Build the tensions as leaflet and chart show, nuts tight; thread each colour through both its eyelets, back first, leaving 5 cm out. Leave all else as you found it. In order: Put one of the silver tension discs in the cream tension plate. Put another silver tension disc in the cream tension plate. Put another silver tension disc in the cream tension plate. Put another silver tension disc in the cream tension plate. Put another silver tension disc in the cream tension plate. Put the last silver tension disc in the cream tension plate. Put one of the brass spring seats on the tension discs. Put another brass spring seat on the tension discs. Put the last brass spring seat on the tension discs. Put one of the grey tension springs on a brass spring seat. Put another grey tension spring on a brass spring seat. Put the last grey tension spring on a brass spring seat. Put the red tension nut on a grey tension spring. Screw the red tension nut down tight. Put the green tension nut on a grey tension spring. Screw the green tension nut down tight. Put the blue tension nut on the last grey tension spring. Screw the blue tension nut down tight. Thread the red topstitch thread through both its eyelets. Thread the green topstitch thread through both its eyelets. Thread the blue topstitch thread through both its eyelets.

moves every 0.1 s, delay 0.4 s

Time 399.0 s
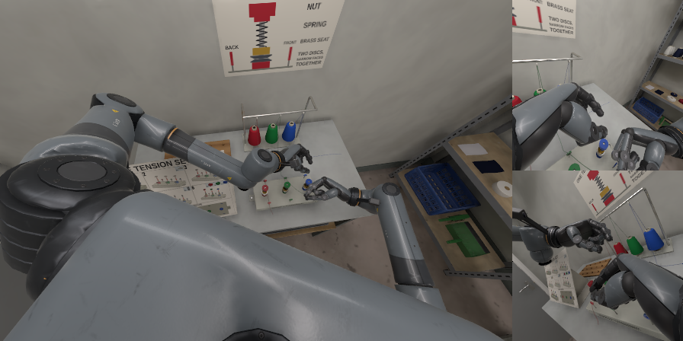C562 R549648302409528469465493594000t516541623i524550624m506544569r487541561e589614210 L546633323569571482476499403008t517471624i525436625m506456575r487460567e423574321 E522562

hold
hold
hold
hold
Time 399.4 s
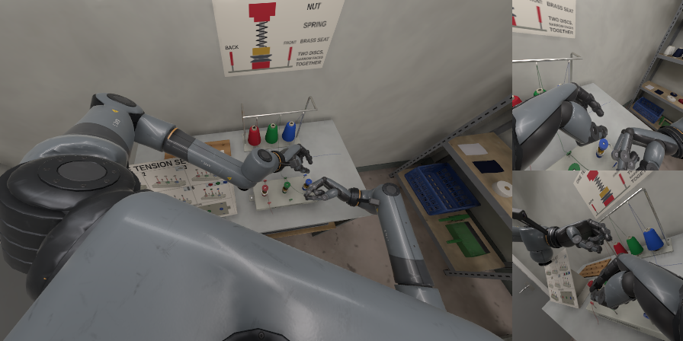C562 R549648302409528469465493594000t516541623i524550624m506544569r487541561e589614210 L546633323569571482476499403008t517471624i525436625m506456575r487460567e423574321 E522562

hold
hold
hold
hold
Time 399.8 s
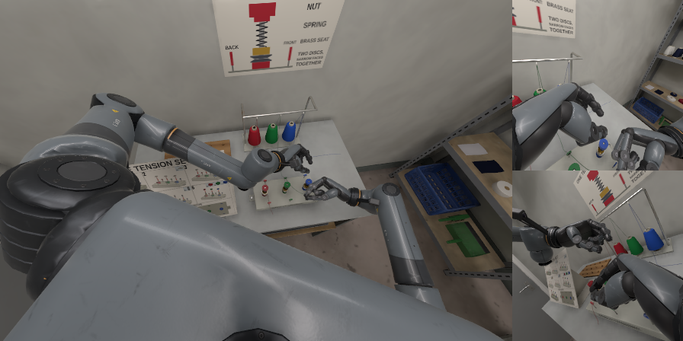C562 R549648302409528469465493594000t516541623i524550624m506544569r487541561e589614211 L546633323569571482476499403008t517471624i525436624m506456575r487460567e423574321 E522562

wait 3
L493508489503503499500e490513488
L485516478506506499500e481521479
L478523470508507498500e478520476
L476526467509509497500e477519471
L479523471507508498500e478518470
L485517479505506499500
L493510489503503499500
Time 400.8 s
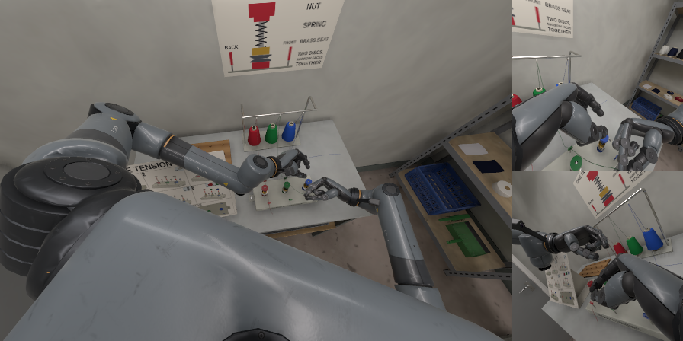C562 R549647302409528469465493594000t516541623i524550624m506544569r487541561e589614210 L541637317568571483470506405008t517471624i525436625m506456575r487460567e416580314 E522562

hold
hold
hold
hold
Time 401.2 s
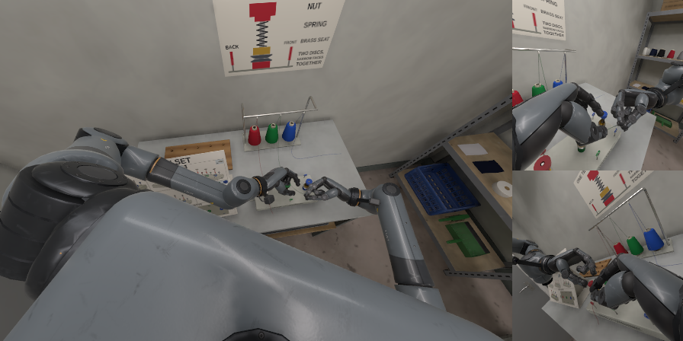C562 R550647302409528469465493594000t516541623i524550624m506544569r487541561e589614211 L534646306568571483461516409008t517471624i525436625m506456575r487460567e410586305 E522562

L507503500495495501500
L514507500490491502500
L518510500489490503500
L518510500490490503500t500497500i500501500
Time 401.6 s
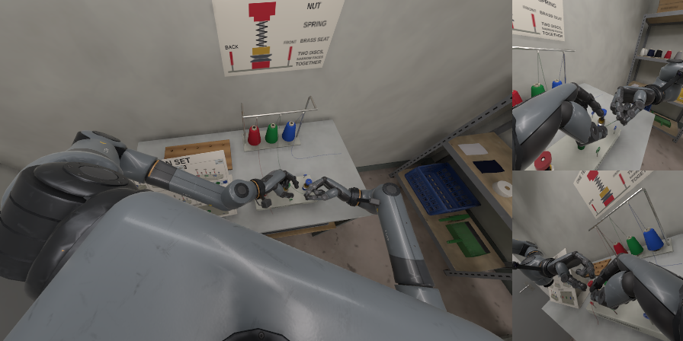C562 R549647302409528469465493594000t516541623i524550624m506544569r487541561e589614210 L534646306569571483461516409008t517471624i525436625m506456575r487460567e410586305 E522562

L516512499494494502500e519513501
L513512498t500495499i500503499m500500498r500500498e516510501
L507508498t500498500i500503500m500501500r500500501
Lt500497499i500502500m500500499r500500499
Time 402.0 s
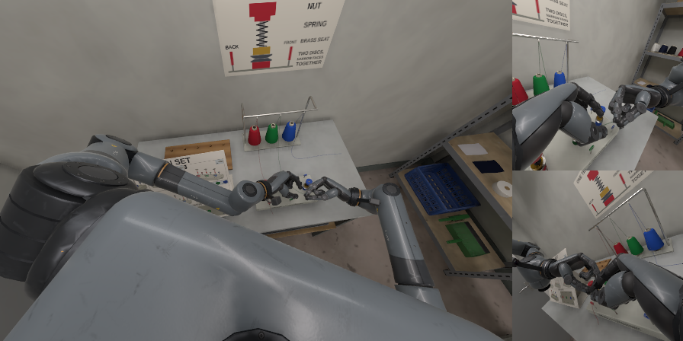C562 R549647302409528469465493594000t516541623i524550624m506544569r487541561e589614210 L540650306569570482472502404008t517471624i525436625m506456575r487460567e417593305 E522562

Lt500501500i500499501m500500501r500500501
Lt500499500i500499500
Lt500498499i500502499m500500498r500500499
Lt500497500i500504500m500500501r500500501
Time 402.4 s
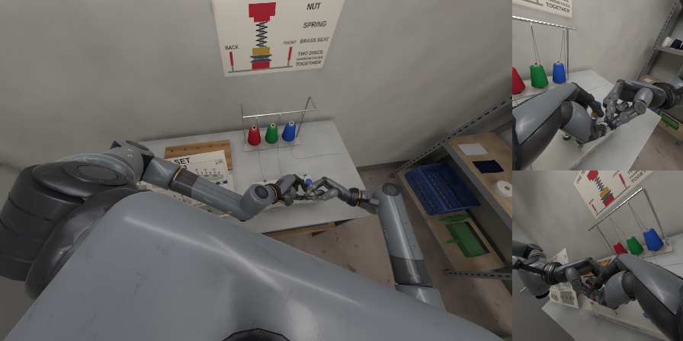C562 R549648302409528469465493594000t516541623i524550624m506544569r487541561e589614210 L544654305569570482475499403002t517467623i525439624m506457574r487460566e422596306 E522562

Lt500497501i500503501m500500501
Li500502501r500500501
Lt500497500i500504500
Lt500495500i500506500
Lt500495500
Lt500497500i500505500
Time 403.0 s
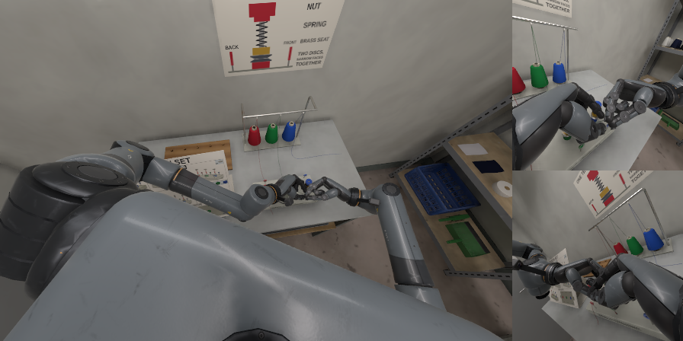C562 R549648302409528469465493594000t516541623i524550624m506544569r487541561e589614210 L544654305569570482475499403000t517464624i525441625m506456575r487460567e421596306 E522562

Lt500496499i499506498m500500498r500500498
Lt500495498i499506498m500500497r500500497
hold
Lm500500497r500500497
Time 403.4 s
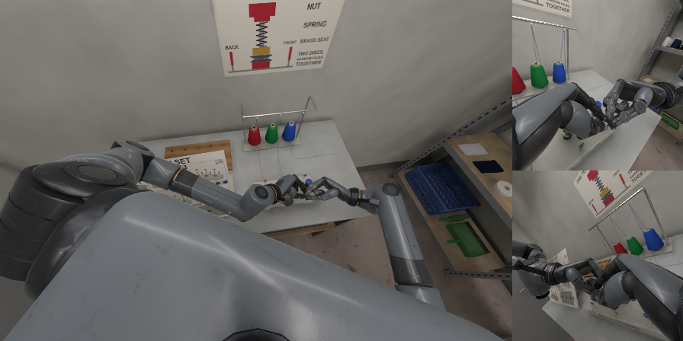C562 R549648302409528469465493594000t516541623i524550624m506544569r487541561e589614210 L544654305569570482475499403000t517460624i524446625m506456575r487460567e421596306 E522562

Lm500500497
Lm500500497r500499498
Lr500499498
hold
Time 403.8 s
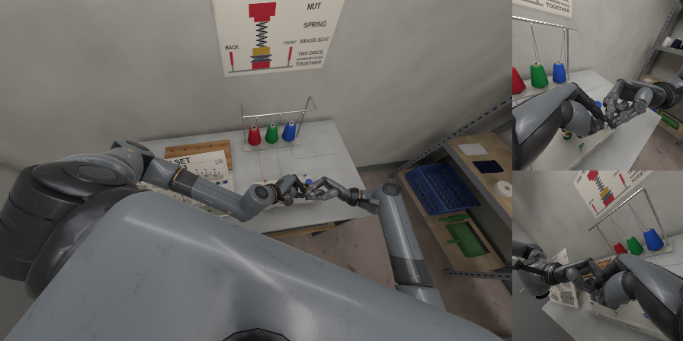C562 R549648302409528469465493594000t516541623i524550624m506544569r487541561e589614210 L544654305569570482475499403000t516458623i524449625m506456573r487460564e421596306 E522562

hold
hold
hold
Rt501500500i500500499m500500501r500500501
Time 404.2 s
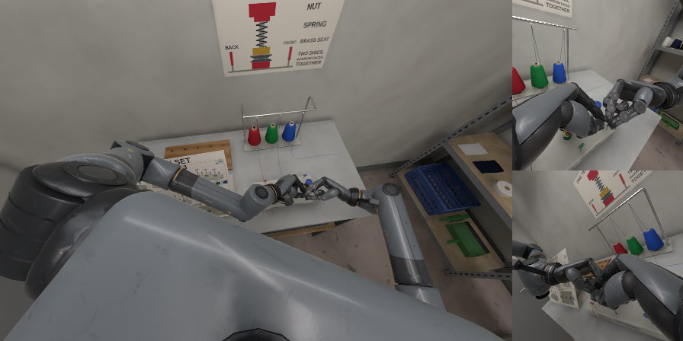C562 R549648302409528469465493594000t516541623i524550624m506544569r487541561e589614211 L544654305569570482475499403000t516458623i524449625m506456569r487459562e421596306 E522562

Rt501495500i501506500m500500504r500499503
Rt501490500i501511500m500500506r500499505
Ri501510501
hold
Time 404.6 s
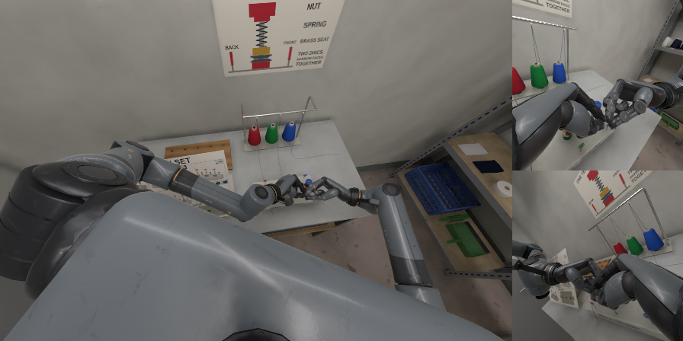C562 R549648302409528469465493594000t516541623i524550624m506544569r487541561e589614211 L544654305569570482475499403000t516458623i524449625m506456569r487459561e421596306 E522562

hold
hold
R501499500
R510493503
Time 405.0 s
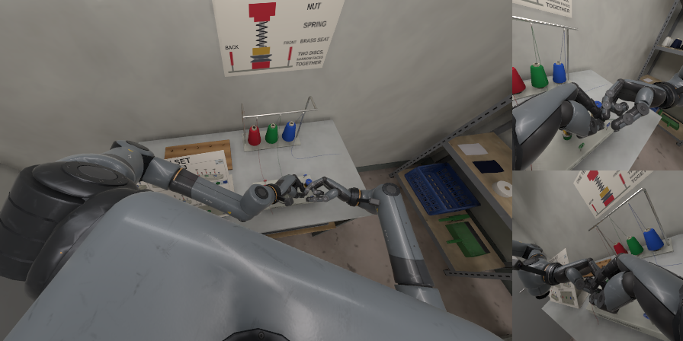C562 R549648302409528469465493594003t517533623i525560625m506544574r487540566e589614210 L544654305569570482475499403000t516458623i524449625m506456569r487459561e421596306 E522562

R520488506499500500500
R524496498495503501500
R522508485490507501500 L501500500
R518513479487508502500
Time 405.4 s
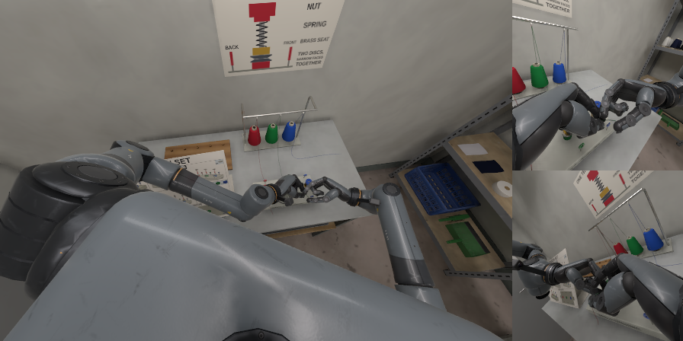C562 R551646302409528469465493594004t517532623i525561625m506544575r487540566e590613211 L544654305569570482475499403000t516458623i524449625m506456569r487459561e422596306 E522562

R513513480485508502500 L500499499501500501500
R508512484483508503500 L500499500504502504500
R504510488482507503500 L500499501506506507500
R501509490482507504500 L501499502508508510500
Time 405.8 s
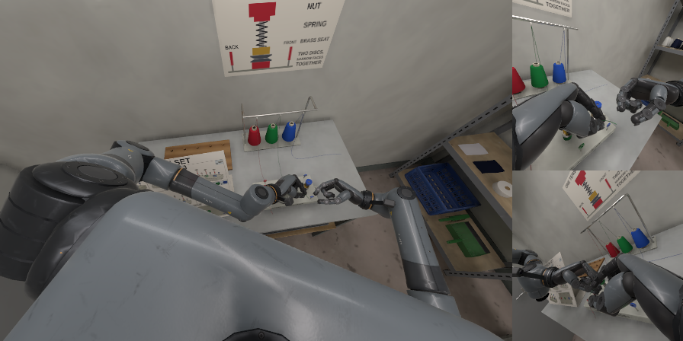C562 R560648298407523473473505596005t517532623i525561625m506544575r487540566e592611206 L544654305569570482475499403000t516458623i524449625m506456569r487459561e421596305 E522562

R498509492483507504500 L502499502510509512500
R497508493483507503500 L502498500511509513500e516488519
R496507493483507503500 L501499500510510513500
R495506494483508504500 L502499501510510513500
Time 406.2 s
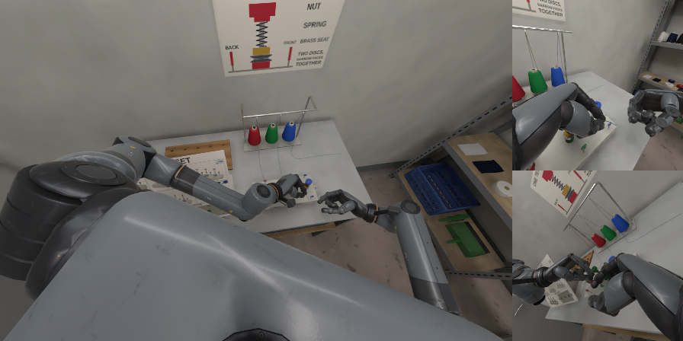C562 R563652292403512479483529594005t517532623i525561625m506544575r487540566e592609198 L544654305560578483468504405000t516458623i524449625m506456569r487459561e424594309 E522562

R494506495483508504500 L502499502510510513500
R494506496483508503500 L501500502509510513500
R493507497483508503500 L501500501509510513500e518486515
R493507497483508503500 L502500502508511513500
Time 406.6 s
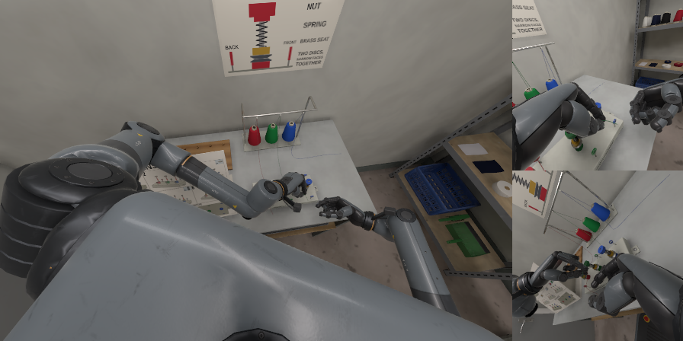C562 R561655290401502488491551585005t517532623i525561625m506544575r487540566e592608193 L544654306542590489453511412000t516458623i524449625m506456569r487459561e430589317 E522562

R494507497483509503500 L502500502508512513500
R494506497484509503500 L501501502508512513500
R494506497484509503500 L501501502507512512500
R493506498484510502500 L501500503506512512500
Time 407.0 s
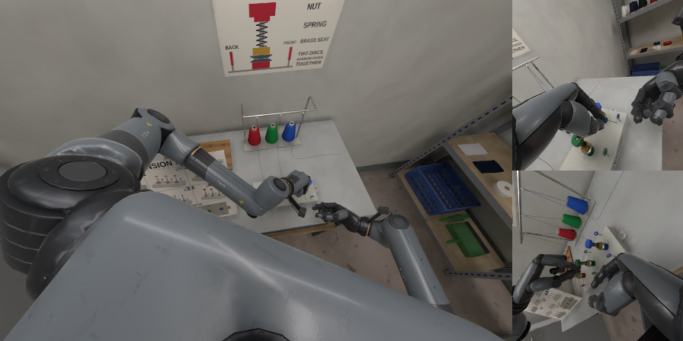C562 R558657289400495501497571570005t517532623i525561625m506544575r487540566e592606189 L544654307522597497437512423000t516458623i524449625m506456569r487459561e438583323 E522562

R493507499484510502500 L501500503506513512500e519482511
R494507499484510502500 L501501503506513512500
R494506499484510502500 L502501502505513512500
R494506499484510501500 L502501502505514512500
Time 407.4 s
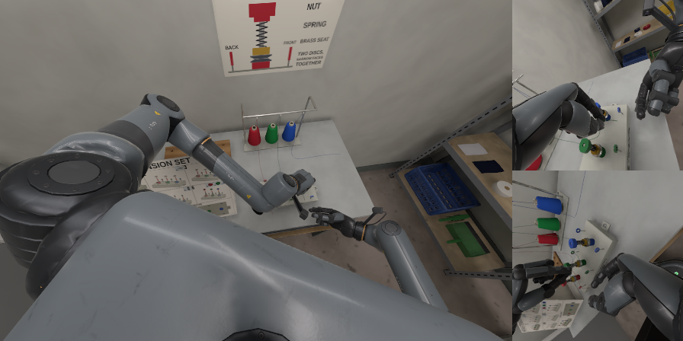C562 R555660288402493517502586550005t517532623i525561625m506544575r487540566e592604185 L544655309504600505423506437000t516458623i524449625m506456569r487459561e445578327 E522562

R494507500484511501500 L501501502505514512500
R494506501484511501500 L500502502505514511500
R494506501484511501500 L500503502505514511500e519483504
R494506502484511500500e492503498 L500504502505514511500
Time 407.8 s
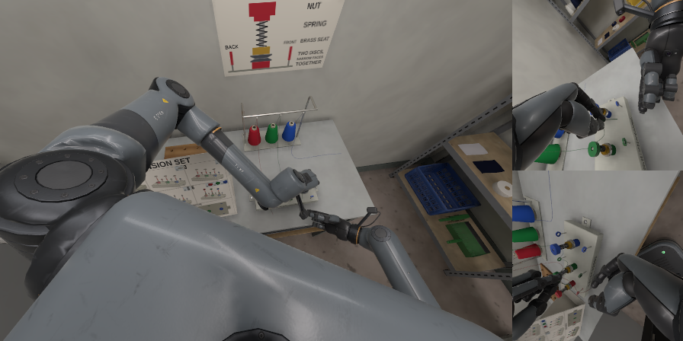C562 R553663288406496533506596527005t517532623i525561625m506544575r487540566e592602183 L544655310488598514411496455000t516458623i524449625m506456569r487459561e453570331 E522562

R494505502484511500500 L500505501505514511500
R493505502484511500500 L498509503504510508500
R493504504485511500500 L496514504502505504500
R492503505485511499500 L495516506501502502500
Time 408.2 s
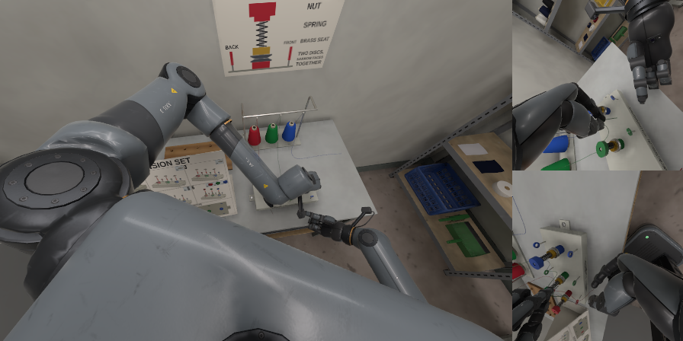C562 R551666290412505548507600503005t517531623i525561625m506544575r487540566e591602182 L543656312476594526405483474000t516458623i524449625m506456569r487459561e462564332 E522562

R491503506485511499500 L495516505
R488503509490507499500 L496510504
R485504512 L498504501
R490503509
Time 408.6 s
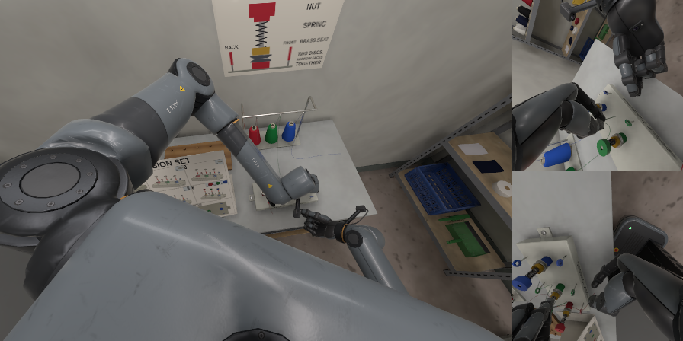C562 R548669291421518559506598479005t517532623i525561625m506544575r487540566e587605182 L542662314471590532405476482000t516458623i524449625m506456569r487459561e465564332 E522562

R496502503
hold
hold
hold
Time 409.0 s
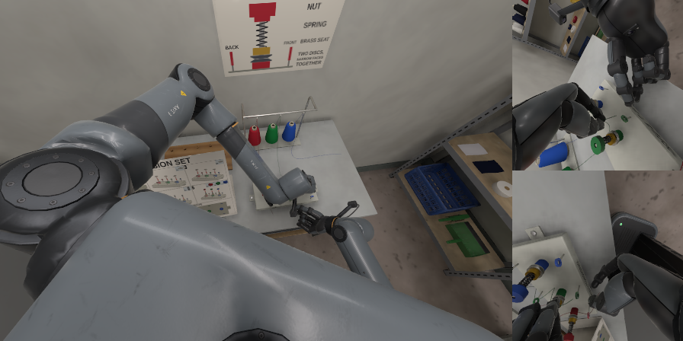C562 R543670295425524562505595470005t517531623i525561625m506544575r487540566e583609186 L541665314471590532405476482000t516458623i524449625m506456569r487459561e464566331 E522562

hold
hold
hold
L499500501501500503500
L498500501502500506500
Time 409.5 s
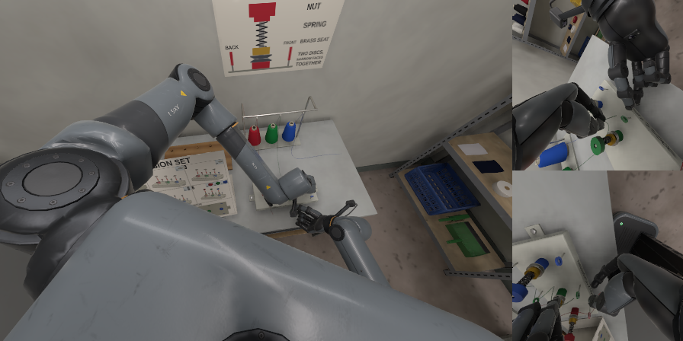C562 R543671296425523562505595470005t517532623i525561625m506544575r487540566e583609186 L541664314471590532405476482000t516458623i524449625m506456569r487459561e464566332 E522562

L497501500503499509500
L496503499503498510500
L497502499502499506500
L499500499501500502500e507498499
hold
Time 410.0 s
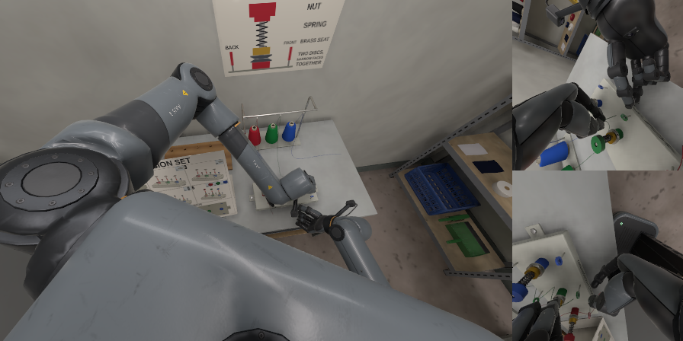C562 R543671296425523562505595470005t517531623i525561625m506544575r487540566e583609186 L540664315466588534406471482000t516458623i524449625m506456569r487459561e468565331 E522562

hold
hold
hold
hold
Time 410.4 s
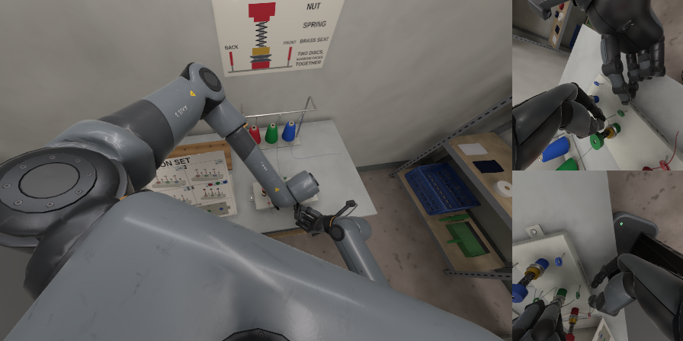C562 R543670296425523562505595470005t517531623i525561625m506544575r487540566e583609186 L539665315459584536409464480000t516458623i524449625m506456569r487459561e471564331 E522562

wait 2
L499501500
L499504501501500502500
L499506500501500503500
L500505497
L500504495500500501500
L500503496
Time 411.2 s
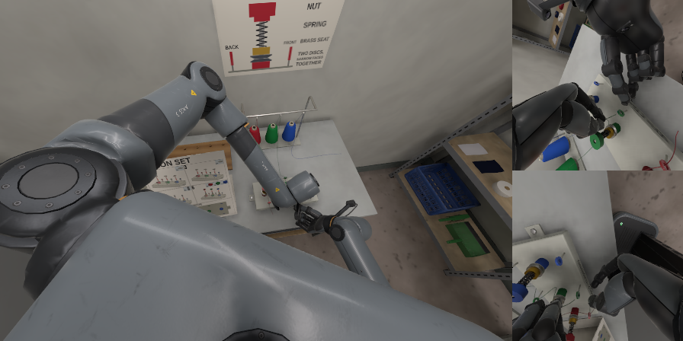C562 R543670295425523562505595470005t517531623i525561625m506544575r487540566e583609186 L539665315459584536409464480000t516458623i524449625m506456569r487459561e472564330 E522562

L500503496
L500504497
L499505497
L499506496
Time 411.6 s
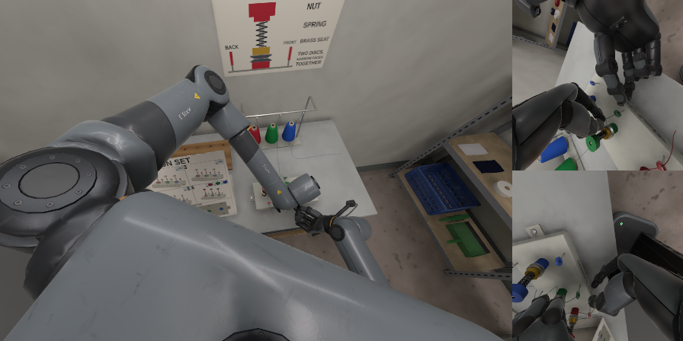C562 R543670296425523562505595470005t517531623i525561625m506544575r487540566e583609186 L538667313456582536410461479000t516458623i524449625m506456569r487459561e473566330 E522562

L499507495
L499508494
L499508494
L499506496
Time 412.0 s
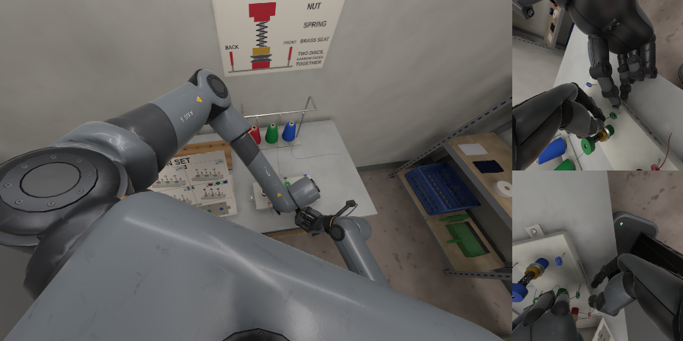C562 R543670295425523562505595470005t517532623i525561625m506544575r487540566e583609186 L538669312456582536410461480000t516458623i524449625m506456569r487459561e474568329 E522562

hold
hold
hold
hold
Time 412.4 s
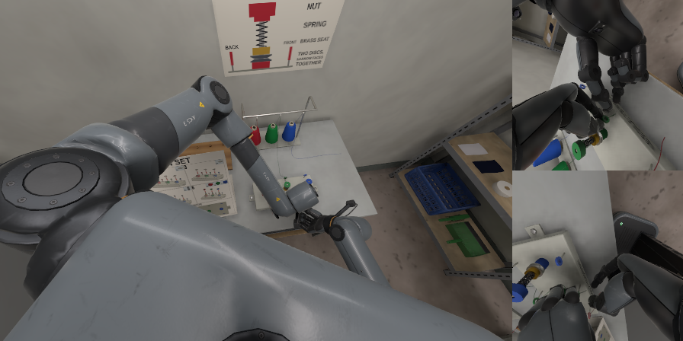C562 R543670296425523562505595470005t517531623i525561625m506544575r487540566e583609186 L538673310456582536410461480000t516458623i524449625m506456569r487459561e475571328 E522562

R498502505502502506500
R496505510503503512500
R494505512503502512500
R493504510502502508500
R491504509501501504500
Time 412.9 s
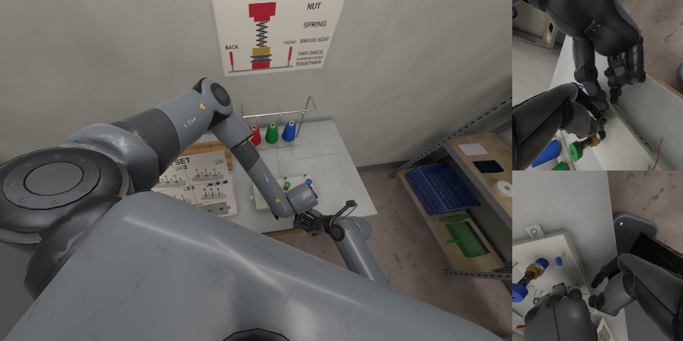C562 R543671296425520563501596471005t517532623i525561625m506544575r487540566e583610187 L538673310456582536410461480000t516458623i524449625m506456569r487459561e474571328 E522562

R490504507
R493502505
Rt500499501
Rt500498501i500505501
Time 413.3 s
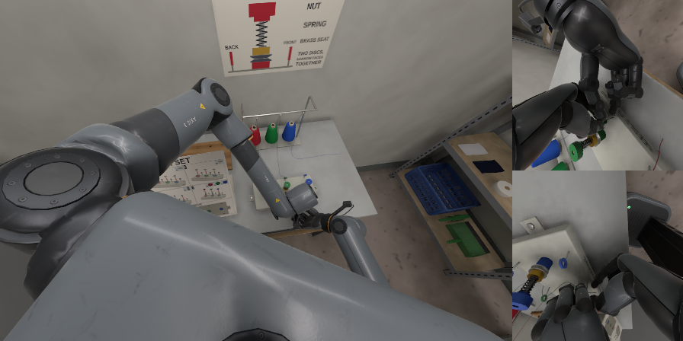C562 R540672301425508566488596474004t517532623i525561625m506544575r487540566e581612190 L538673310456582536410461479000t516458623i524449625m506456569r487459561e474571328 E522562

Rt500500501i500501501
Rt500504500i500499501 L500500500
Rt500505500i500499501
Rt501505500i500497501
Rt501505500i500496500
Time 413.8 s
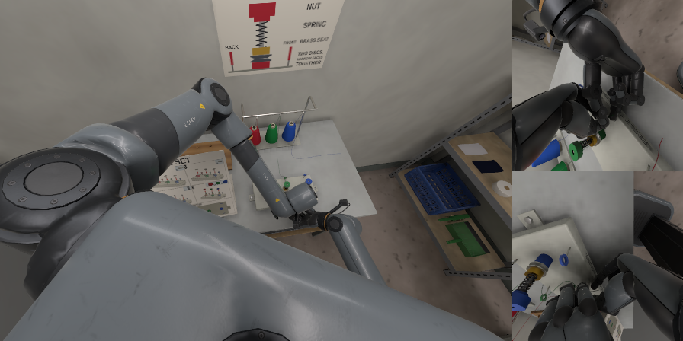C562 R538673302425508566488596474002t517533624i524558624m506544575r487540566e580613192 L538673310456582536410461480000t515458623i524449625m506456569r487459561e474571328 E522562

Rt501505500i500495500
Rt501505500i500495500
R500500500t501504499i500495499m500500499r500500499
Rt501505498i500494498m500500497r500500497
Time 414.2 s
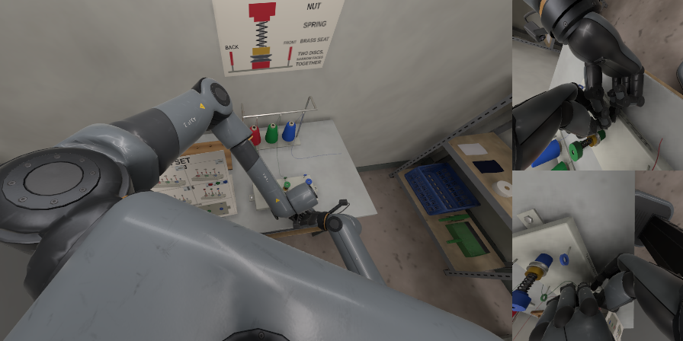C562 R538673302425508566488596474000t516538624i524555625m506544575r487540566e580613192 L538673310456582536410461480000t516458623i524449625m506456569r487459561e474571328 E522562

Rt501506499i500493498
Rm500500497r500500497
Rt501506499m500500497r500501498
Rr500501498
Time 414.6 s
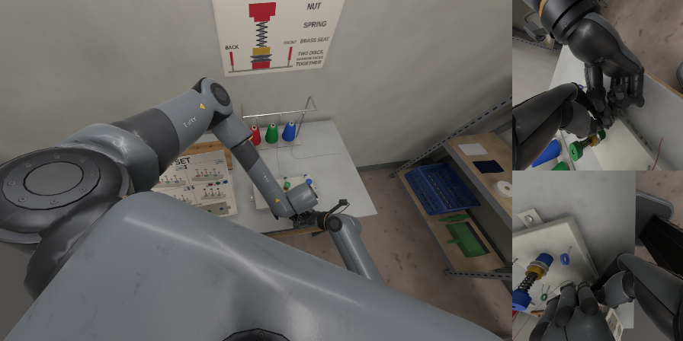C562 R538673302425508566488596474000t517541624i524550625m506544574r487540565e580613192 L538673310456582536410461480000t516458623i524449625m506456569r487459561e474571328 E522562

Rm500500498
hold
hold
R500500501
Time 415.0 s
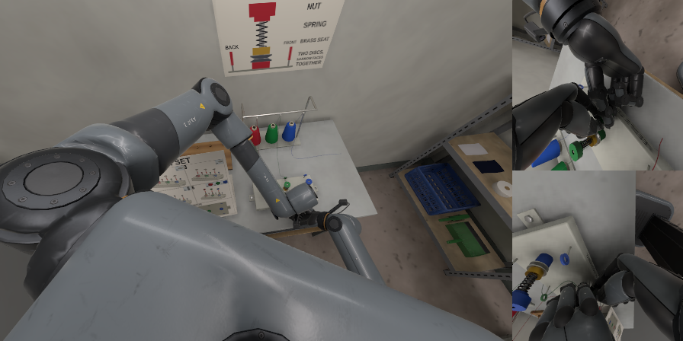C562 R538673302425508566488596474000t516542624i524551625m506544570r487541562e580613192 L538673310456582536410461480000t516458623i524449625m506456569r487459561e474571328 E522562

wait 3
Lt501500500i500501500m500500501r500500501
Lt501506500i500495500m500500504r500501504
Lt501509501i501491500m500500505r500501505
Lt501509501i501490500
Lm500500502r500500502
Li500497500m500500501r500500501
Lt500501500
R500500499 L501499500
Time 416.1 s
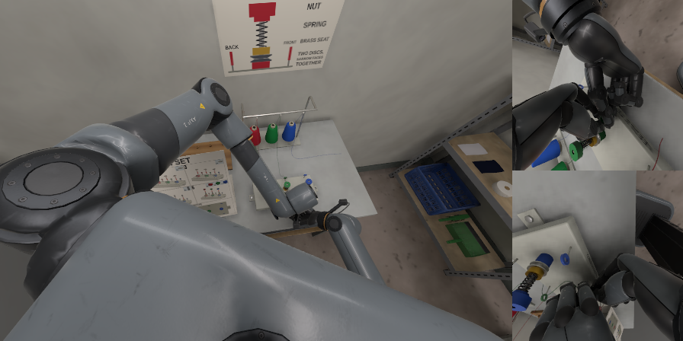C562 R538673302425508566488596474000t516542624i524551625m506544569r487541562e580613192 L538673310456582536410461479000t516464623i524444625m506456573r487460565e474571328 E522562

R501499493 L504492497
R501498487 L507485493e507491501
R501498483 L509481491
R501498482 L510481491
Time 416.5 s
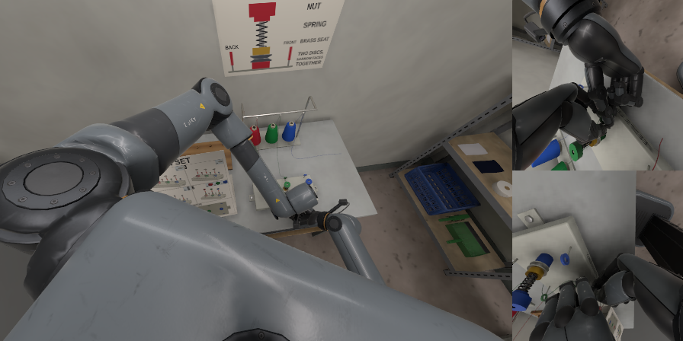C562 R538673302425508566488596474000t516542624i524551625m506544569r487541562e580613192 L538673310456582536410461479003t517468624i525439625m506456575r487460566e474571328 E522562

R500499482500500501500 L506489494
R500499485 L502496498
R500499492
hold
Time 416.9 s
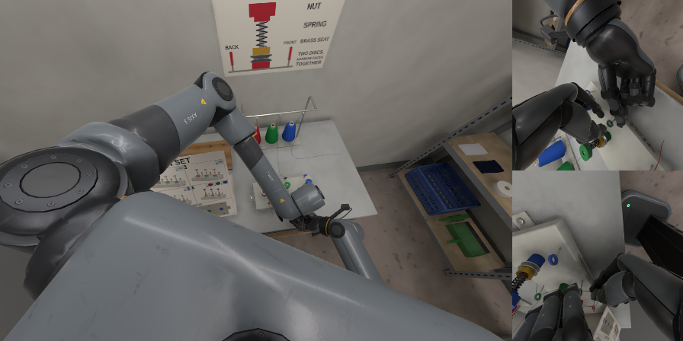C562 R539672296425508566488596474000t516542624i524551625m506544569r487541562e580610186 L541666307456582536410461479003t517468624i525439625m506456575r487460566e477567328 E522562

hold
hold
hold
hold
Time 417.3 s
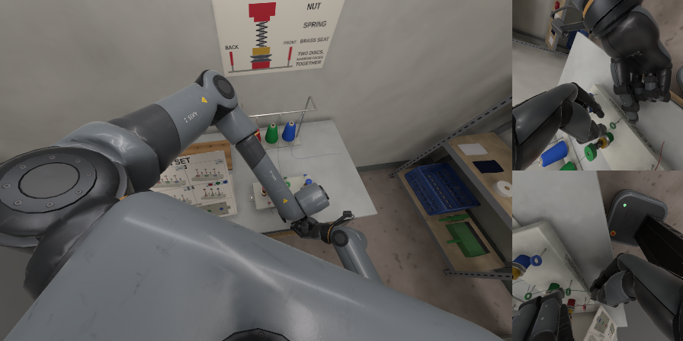C562 R539672292425508566487596474000t516542624i524551625m506544569r487541562e580609182 L542665306456582536410461480003t517468624i525439625m506456575r487460566e478567328 E522562

hold
hold
hold
hold
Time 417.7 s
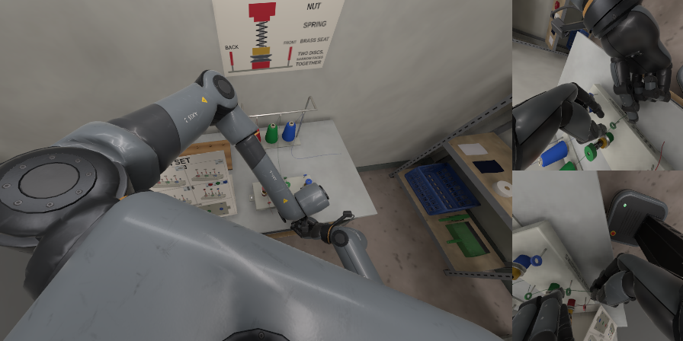C562 R539672292425508566487596474000t516542624i524551625m506544569r487541562e580609183 L542665306456582536410461479003t517468624i525439625m506456575r487460566e478567328 E522562

hold
hold
hold
hold
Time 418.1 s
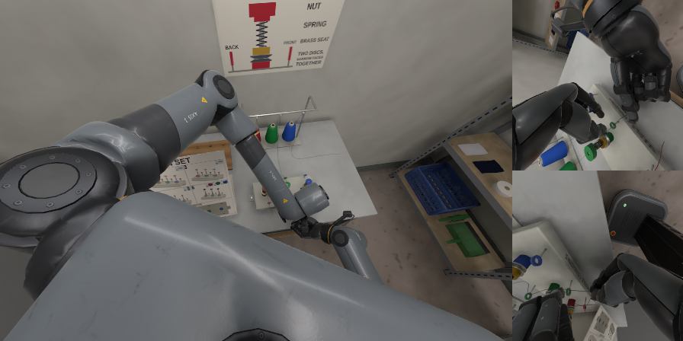C562 R539672292425508566487596474000t516542624i524551625m506544569r487541562e580609182 L542665306456582536410461479003t517468624i525439625m506456575r487460566e478567328 E522562

hold
L505491496
R501500499t501499499i500500499m500500502r500499501 L509481492501501498500
R506499495t501492500i501510502m500500504r500499504 L512474490505504493500
